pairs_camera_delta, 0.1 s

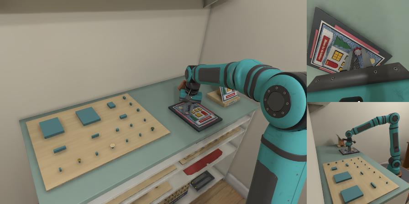R 185 51 1053, -8 83 55, -98 -15 9, 23. Camera 1417, 8 -83 -55

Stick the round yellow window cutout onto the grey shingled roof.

position x=+0 y=-7 z=-5 rotation rx=+0.1 ry=+0.0 rz=+0.0
